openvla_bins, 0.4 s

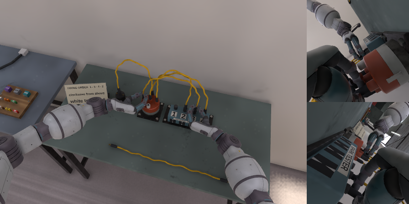R 224 38 1214, -5 -83 56, -100 5 -3, 6, tips 18 45 152, 32 75 155, 1 68 154. L -58 -33 1244, 69 -61 39, -72 -56 40, 7, tips 20 -45 153, 35 -74 155, 7 -71 154. Camera 1149, -2 -56 -83

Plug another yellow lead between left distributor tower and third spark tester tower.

126 127 125 129 128 128 0 128 128 128 128 128 128 128 128 128 128 127 124 127 128 127 0 128 128 128 128 128 128 128 128 128
